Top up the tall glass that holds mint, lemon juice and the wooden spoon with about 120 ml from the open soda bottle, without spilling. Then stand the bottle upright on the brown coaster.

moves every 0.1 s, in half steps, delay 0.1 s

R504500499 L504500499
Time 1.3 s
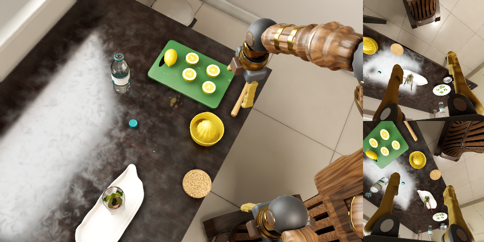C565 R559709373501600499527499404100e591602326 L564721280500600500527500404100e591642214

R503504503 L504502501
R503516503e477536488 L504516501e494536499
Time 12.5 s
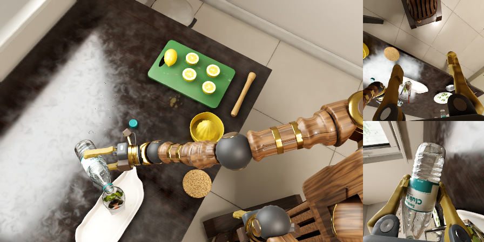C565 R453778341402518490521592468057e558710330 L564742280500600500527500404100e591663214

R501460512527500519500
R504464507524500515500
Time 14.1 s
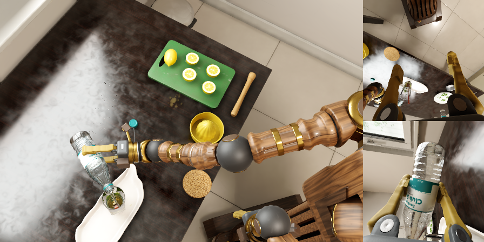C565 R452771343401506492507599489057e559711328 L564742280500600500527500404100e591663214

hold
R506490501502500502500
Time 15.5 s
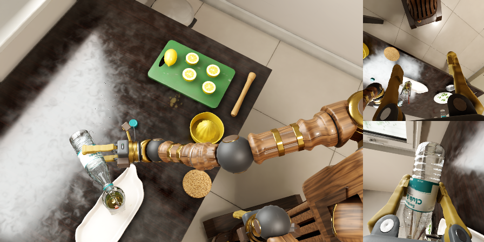C565 R452769343400505493505600492057e559710328 L564742280500600500527500404100e591663214

R508492500502500502500
hold
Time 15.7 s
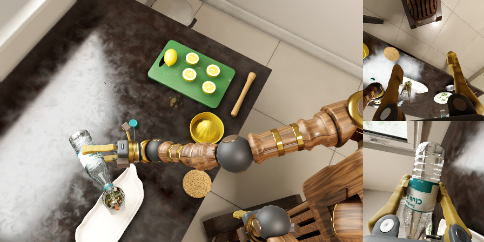C565 R452769343400504493504600493057e559710328 L564742280500600500527500404100e591663214

R508500500495500497500
R508512500486500493500
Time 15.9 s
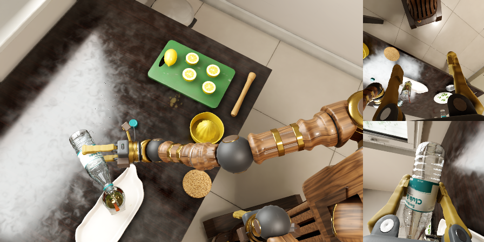C565 R452769343400504492504600493057e559710328 L564742280500600500527500404100e591663214

R508522500477500487500
R510528500472500482500
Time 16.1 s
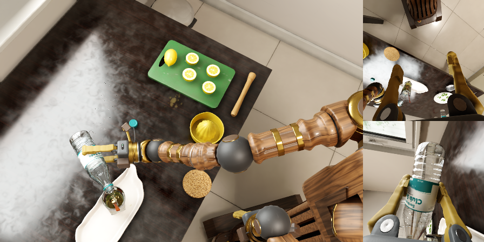C565 R452770343400506492507599489057e559710328 L564742280500600500527500404100e591663214

R511528496469500480500
R513526493469500480500
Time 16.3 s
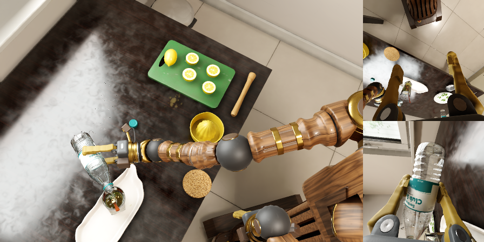C565 R452773343401511491512597481057e558711329 L564742280500600500527500404100e591663214

R513520493474500483500
R511512494479500486500
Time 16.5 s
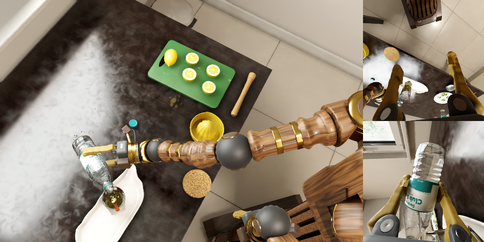C565 R453776342402516490518594472057e558710330 L564742280500600500527500404100e591663214

R512506498
hold
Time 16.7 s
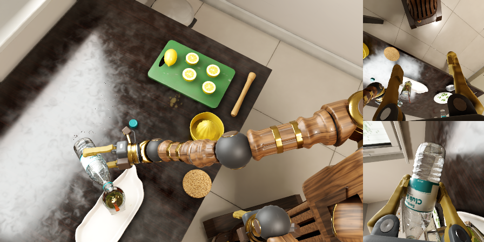C565 R453777342402519489521592467057e558710330 L564742280500600500527500404100e591663214

R508496500
hold
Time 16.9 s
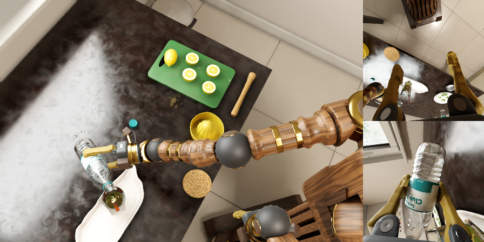C565 R453778342403520489522591466057e558709330 L564742280500600500527500404100e591663214

hold
hold
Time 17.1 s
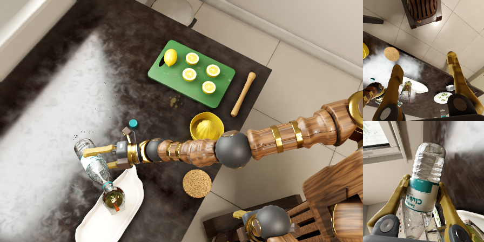C565 R453778342403520489522591465057e558709330 L564742280500600500527500404100e591663214

hold
hold
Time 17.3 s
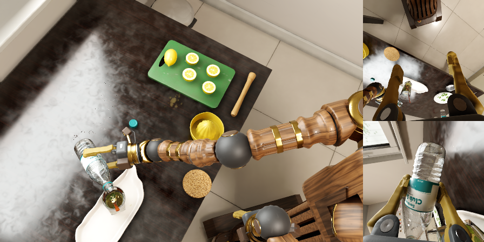C565 R453778342403520489522591466057e558709330 L564742280500600500527500404100e591663214

hold
hold
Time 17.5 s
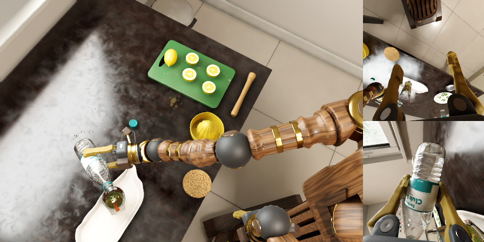C565 R453778342403520489522591466057e558709330 L564742280500600500527500404100e591663214

hold
hold
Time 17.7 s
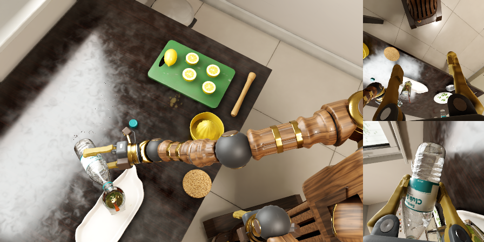C565 R453778342403520489522591466057e558709330 L564742280500600500527500404100e591663214

hold
hold
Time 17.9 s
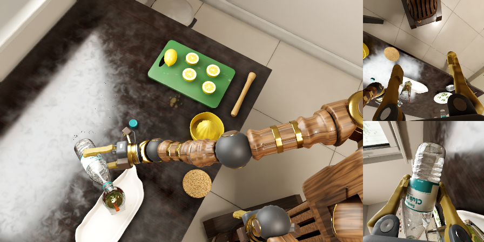C565 R453778342403520489522591466057e558709330 L564742280500600500527500404100e591663214

hold
R509488502496502499500
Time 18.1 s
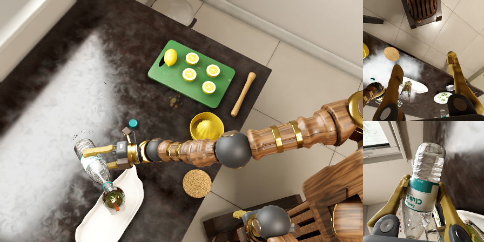C565 R453778342403520489522591466057e558709330 L564742280500600500527500404100e591663214

R511482504491502496500
R521474504484500491500
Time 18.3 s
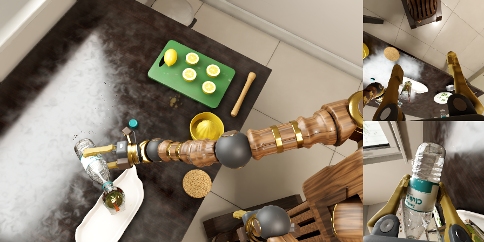C565 R453778342403520489523591464057e558709330 L564742280500600500527500404100e591663214

R535468503479498486500
R564466501472496482500
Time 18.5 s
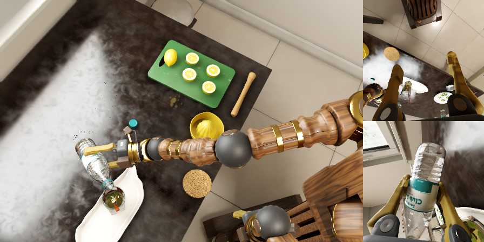C565 R455776342403522488525588460057e557706330 L564742280500600500527500404100e591663214

R593464495467496478500
R620468489464494477500
